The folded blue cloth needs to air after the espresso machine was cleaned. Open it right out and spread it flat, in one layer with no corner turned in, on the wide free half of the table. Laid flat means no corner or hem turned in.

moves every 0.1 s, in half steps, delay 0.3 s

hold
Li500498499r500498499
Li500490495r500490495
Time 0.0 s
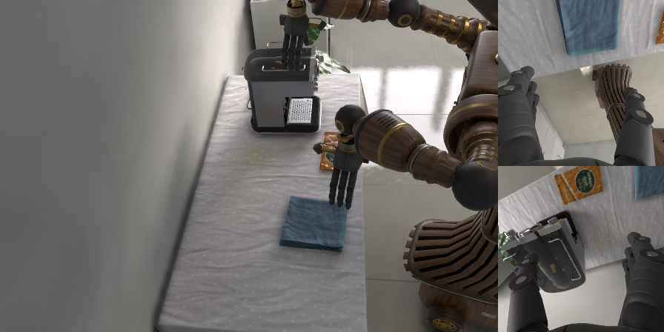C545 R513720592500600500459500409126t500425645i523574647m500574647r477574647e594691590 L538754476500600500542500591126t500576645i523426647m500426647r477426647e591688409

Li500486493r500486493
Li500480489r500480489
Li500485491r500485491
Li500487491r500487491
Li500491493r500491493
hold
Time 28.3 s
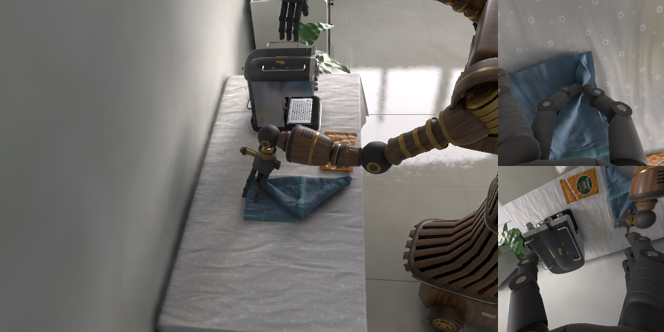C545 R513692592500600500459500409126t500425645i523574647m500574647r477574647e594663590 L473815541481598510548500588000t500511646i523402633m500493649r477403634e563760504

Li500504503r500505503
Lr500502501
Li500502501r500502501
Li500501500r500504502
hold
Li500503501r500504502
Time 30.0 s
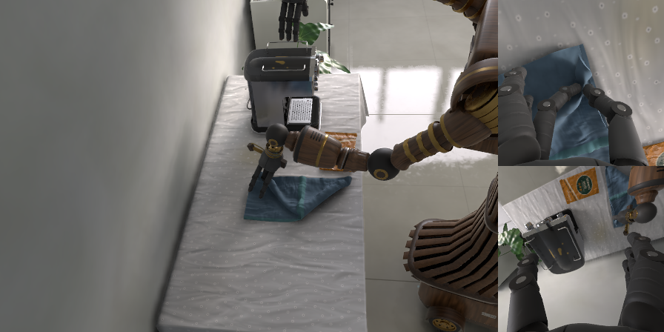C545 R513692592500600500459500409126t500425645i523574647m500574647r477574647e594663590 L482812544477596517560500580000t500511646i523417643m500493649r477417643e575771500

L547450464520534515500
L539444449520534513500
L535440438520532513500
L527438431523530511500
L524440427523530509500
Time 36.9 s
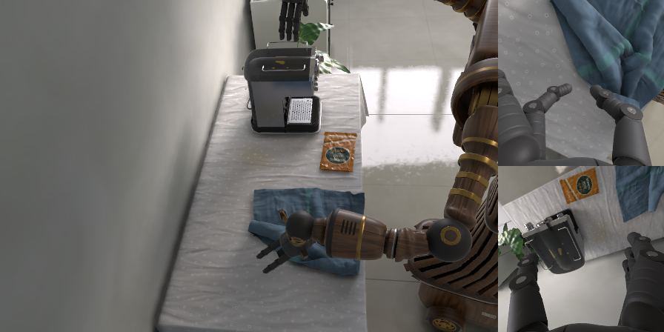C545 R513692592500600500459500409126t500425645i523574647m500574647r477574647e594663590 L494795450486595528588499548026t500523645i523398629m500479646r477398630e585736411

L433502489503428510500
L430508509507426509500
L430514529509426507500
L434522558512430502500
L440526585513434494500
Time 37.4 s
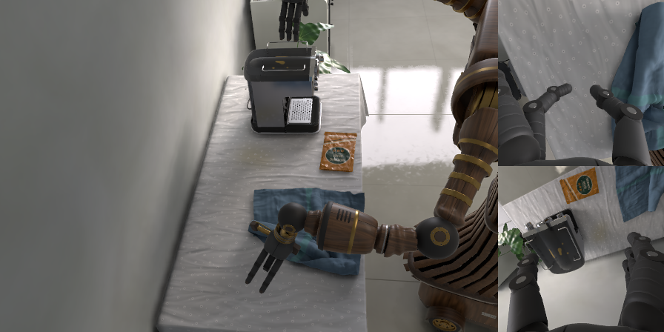C545 R513692592500600500459500409126t500425645i523574647m500574647r477574647e594663590 L476794443467594506538507592026t500523645i523398629m500479646r477398630e578747423

L454526605510442487500
L470522615506454485500
L486514607502468484500
L497506586500478486500
L503502553499488490500
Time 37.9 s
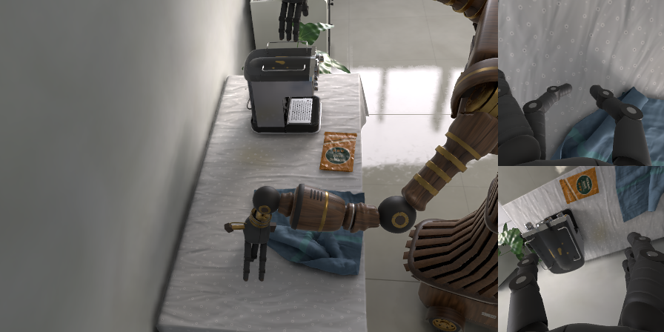C545 R513692592500600500459500409126t500425645i523574647m500574647r477574647e594663590 L461800462471596496479497598026t500523645i523398629m500479646r477398630e561756457

L503500521
hold
hold
L499500504
hold
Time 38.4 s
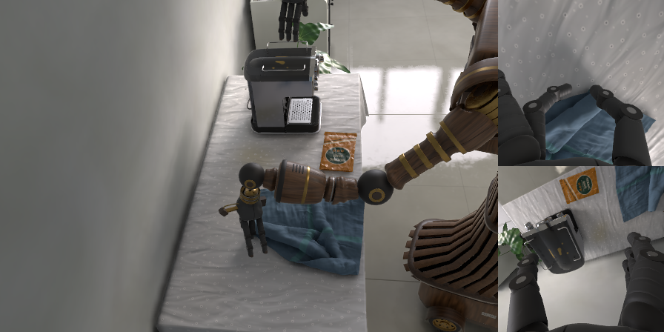C545 R513692592500600500459500409126t500425645i523574647m500574647r477574647e594662590 L460802477480598493465500594026t500523645i523398629m500479646r477398630e556754470

L504500501
L515506492498504498500
R501498496 L526516483499506494500
L541526477499510492500
L552530475499514490500
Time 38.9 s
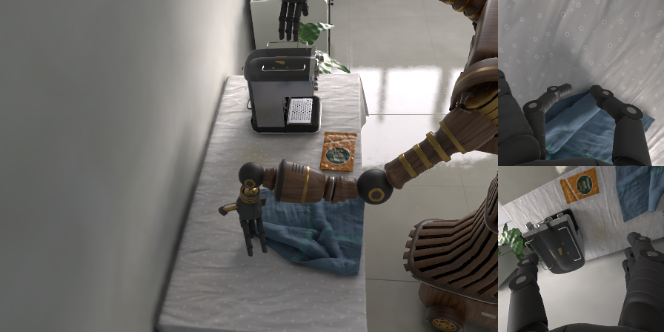C545 R513692592500600500458500409126t500425645i523574647m500574647r477574647e594662590 L460802478480598493466500594026t500523645i523398629m500479646r477398630e557754469

L556534473497516490500
L554534477497514490500
R502498500 L542534488499508492500
R504498501 L529532498501504496500
L518526502500502498500
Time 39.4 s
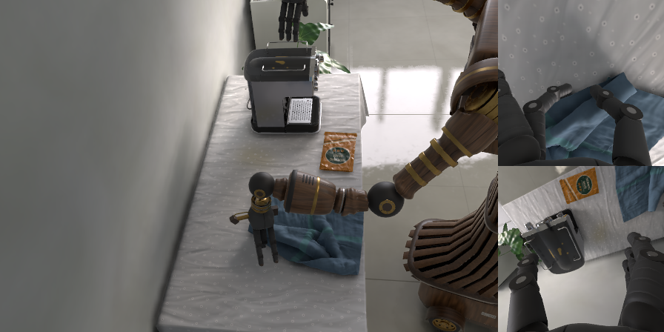C545 R513692592500600500459500409126t500425645i523574647m500574647r477574647e594663590 L473810471488599493477504597026t500523645i523398629m500479646r477398630e565761460

R500500500 L509520505
R496504499 L501514504
hold
hold
hold
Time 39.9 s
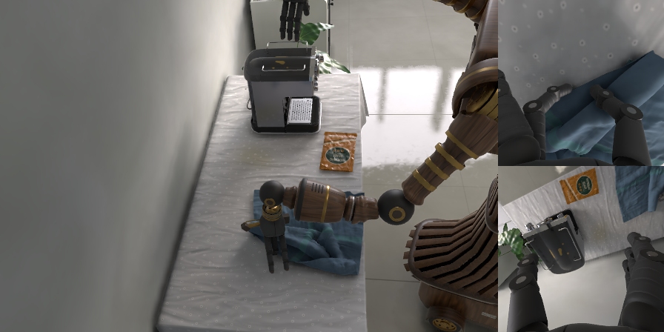C545 R514692592500600500459500409126t500425645i523574647m500574647r477574647e594664590 L479817471491599493480505598026t500522645i523398629m500479646r477398630e568764460

L504502484500496500500
R500500502 L506502469498492500500t500501500
L507502450498488502500
R502498498 L506502442500486502500t500501500
L503502436499484504500
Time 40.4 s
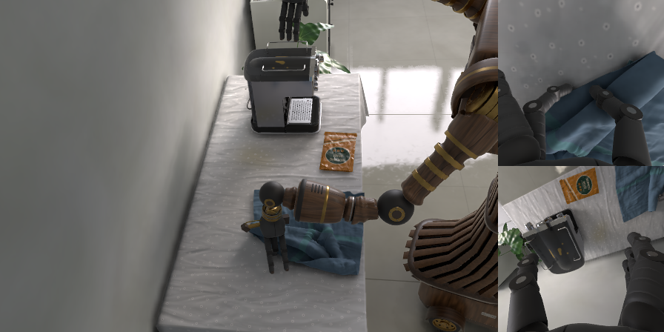C545 R513692592500600500459500409126t500425645i523574647m500574647r477574647e594663590 L479817469491599493478505597026t500522645i523398629m500479646r477398630e569764457

R500498500 L497502435497482504500
R500500502 L490502442497484506500
L485502446497488508500
L483502443495490507500
L481502443495490507500t500500501
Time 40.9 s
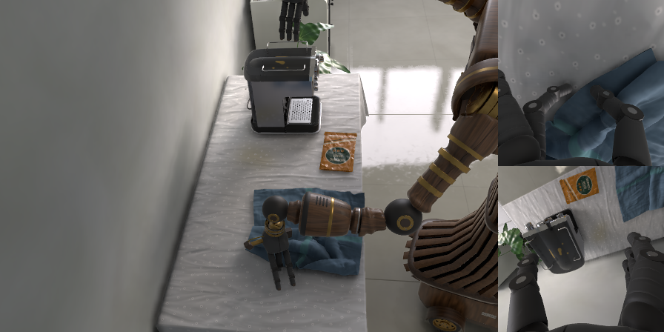C545 R513692591500600500459500409126t500425645i523574647m500574647r477574647e594662590 L479817454489599491465505593027t500523645i523398629m500479646r477398630e571761447

L477502446495492509500
R498500498 L470502452494494511500
L461502458492496513500
L452502465490498517500
L451502473490498517500
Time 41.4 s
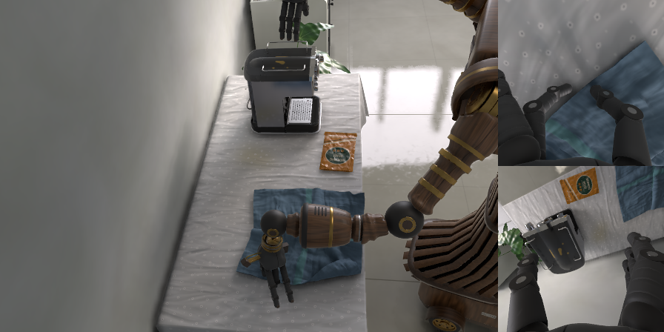C545 R513692592500600500459500409126t500425645i523574647m500574647r477574647e594663590 L474817440482597486457505590026t500523645i523398629m500479646r477398630e569757444

L454502480492498515500
L463502487492500513500t500501500
L473502492495500509500
L486502496497500506500
Lt500502500
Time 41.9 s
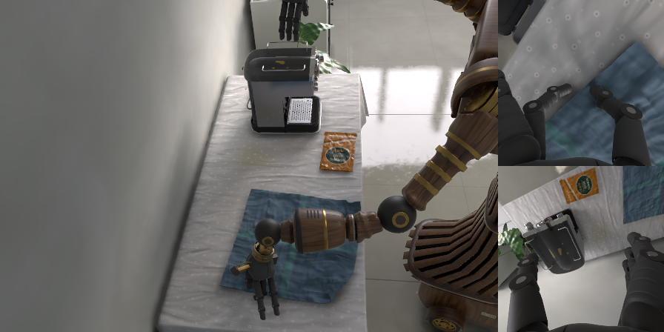C545 R513692592500600500459500409126t500425645i523574647m500574647r477574647e594663590 L461817432469593479454505589026t500522645i523398629m500479646r477398630e564755448

R504496499
hold
hold
R496502501 L498490500t500501501
L502474500t500507501m500495500
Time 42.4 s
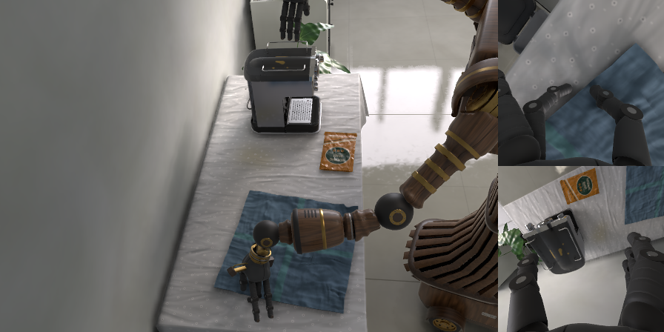C545 R514692592500600500459500409126t500425645i523574647m500574647r477574647e595662590 L459817431466591477454505589027t500523645i523398629m500479646r477398630e564754449

L508442503508500497500t500514500m500487500
L519416509515500492500t500521500m500479500
L532408514513500490500
L543414524510500489500
L556422534508500489500
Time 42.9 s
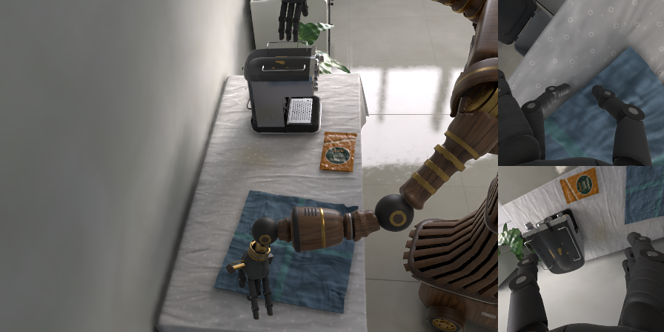C545 R513692592500600500459500409126t500425645i523574647m500574647r477574647e594662590 L460809432467592481454502589042t500531645i523398629m500471647r477398630e565752443

R498500502 L569430544506500487500t500502500
L584438552506500489500
L595446559505500491500
L595460561505500491500
L587474556
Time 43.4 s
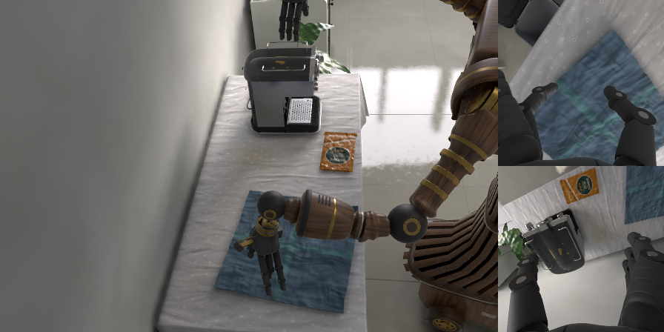C545 R513692592500600500459500409126t500425645i523574647m500574647r477574647e594663590 L474788441476596487454500589069t500544645i523398629m500458646r477398630e572749430

L571486546
L554494533503500496500
L530496520
hold
hold
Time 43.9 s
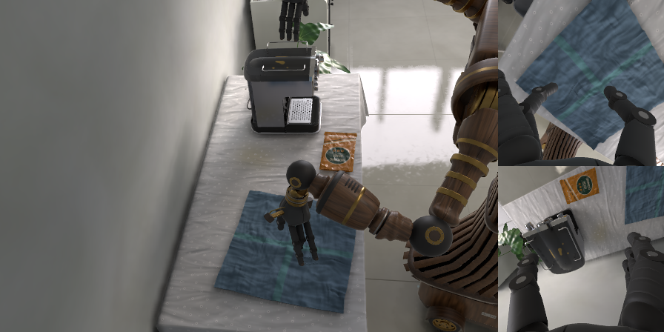C545 R513692592500600500459500409126t500425645i523574647m500574647r477574647e594663590 L496780455480597490454500589070t500545645i523398629m500457646r477398630e581743418

hold
L511512512498508498500t500496499m500504500
L523524523498514498500t500489499m500512500
R502496500 L535536539499520496500t500488500m500512500
L544544550497526494500t500488500m500512500
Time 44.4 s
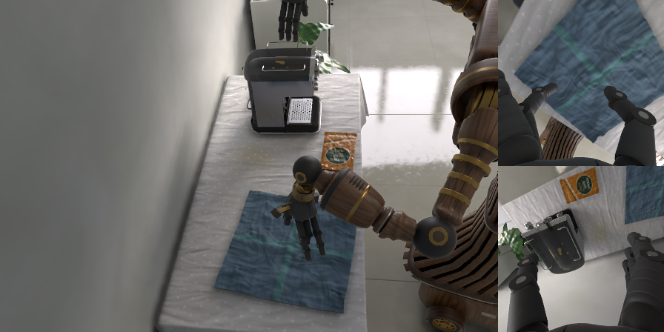C545 R513692592500600500459500409126t500425645i523574647m500574647r477574647e594663590 L499780456481598490454500589070t500544645i523398629m500458646r477398630e581744419

L551548555497530494500t500499500m500502500
R500500502 L555548556499530496500t500495499i500503502m500508498r500502502
R502500500 L561544555501530496500t500498500i500500499m500501500r500500499
L563538553501530496500t500496499i500501501m500505499r500501500
L564534549501528496500t500498500i500498498m500501501r500498498
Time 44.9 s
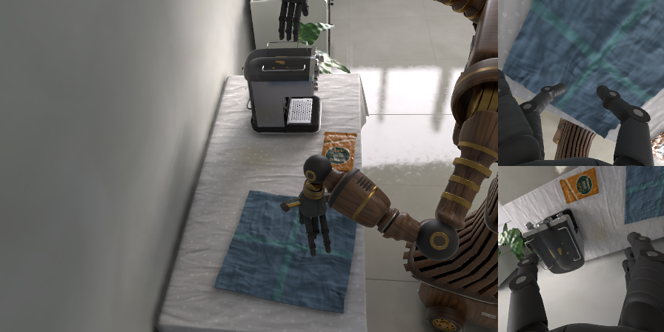C545 R513692592500600500459500409126t500425645i523574647m500574647r477574647e594663590 L510791469484598492476504597046t500533645i523398629m500470647r477398630e587756424

R500498498 L564530549501526496500i500499500m500502500r500497497
L564526549503526496500t500495500i500504503m500507499r500499499
L564522547503526496500t500500501i500499500m500501500r500497497
L563518543502524498500t500497500i500501501m500505499r500497498
L561512540504522499500t500500501i500497498m500496501
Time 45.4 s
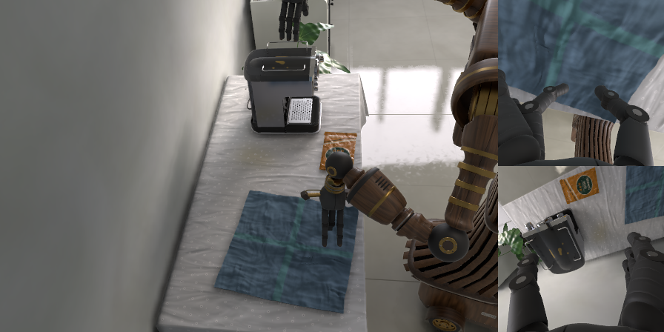C545 R513692592500600500459500409126t500425645i523574647m500574647r477574647e594663590 L527801483485599497503504600038t500530644i523398629m500475646r477401632e599769431

L556508534504520499500t500499500r500496496
L547506526502516500500
R502500500 L536504519502512500500
L526500514502508500500
hold
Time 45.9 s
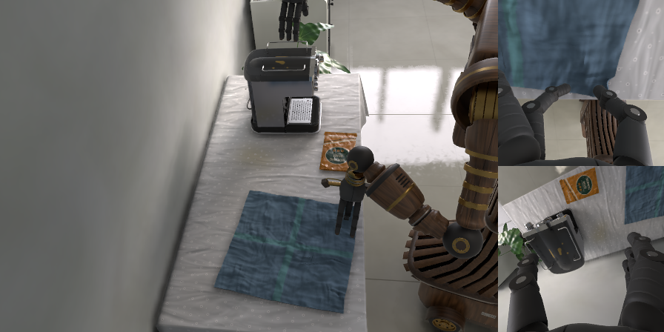C545 R513692592500600500459500409126t500425645i523574647m500574647r477574647e594663590 L543805494486599502524501597035t500528645i523398629m500475646r477399630e612777439

R498502500 L502500502
hold
R498500500
hold
hold
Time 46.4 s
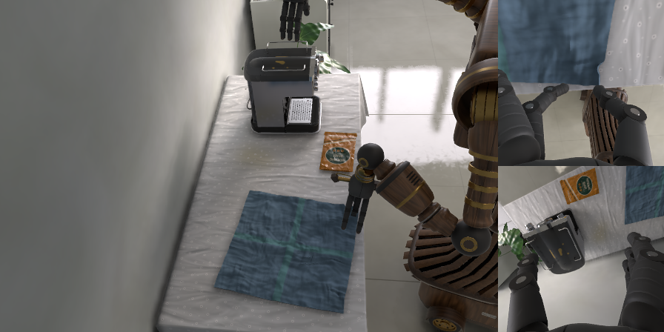C545 R514692592500600500459500409126t500425645i523574647m500574647r477574647e594663590 L548805496486599504528500596036t500528645i523398630m500474646r477398629e615779440

hold
R500500502
L500508502500500498500t500499500m500501500
L499524506499500496500t500496499i500501501m500506499r500503502
L499534510499500496500t500497500i500499499m500503500r500499500
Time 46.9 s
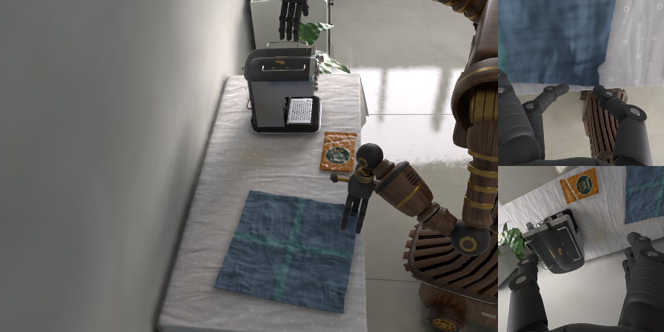C545 R513692592500600500459500409126t500425645i523574647m500574647r477574647e594664590 L548805496486599504528500596036t500528645i523398630m500474646r477398629e615779440

L499536510499500496500i500499499m500503500r500499500
L499534508t500495499i500502501m500507498r500502502
L501528506t500499500i500499499m500501500r500501500
L503522504t500496499i500500499m500505499r500502501
L503516504t500500501i500496496m500500501r500496497
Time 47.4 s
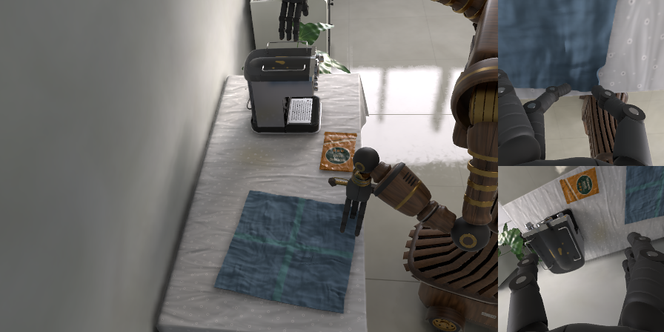C545 R513692592500600500459500409126t500425645i523574647m500574647r477574647e594664590 L547813498490599503528500596029t500525645i523399631m500478646r477397629e619783448

L502510502t500496499i500498498m500505499r500497498
Lt500501501i500496496m500497501r500493494
Lr500496497
R500500500 Li500496496
R500500502 L500502502
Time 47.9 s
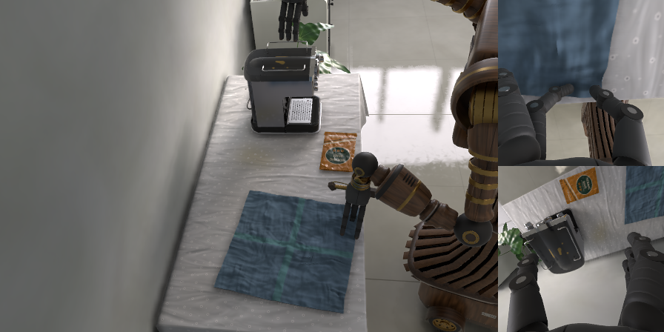C545 R513692592500600500459500409126t500425645i523574647m500574647r477574647e594664590 L548818499490599503528500596021t500521644i523402633m500483645r477400632e622784451

Lt500502501r500499499
hold
Lt500496501i500495495m500504501
L502502500m500504500
L502502502t500496500m500505500
